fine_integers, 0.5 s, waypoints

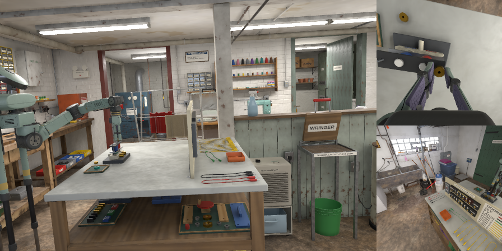R 761 89 1000, -1 0 -100, -8 100 0, 23. Base. Camera 1144 -1887 1316, 5 99 -13, 100 -6 -6
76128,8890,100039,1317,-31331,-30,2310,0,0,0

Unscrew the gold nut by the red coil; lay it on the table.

76130,8917,100315,17278,-26208,17,1912,1,2,0
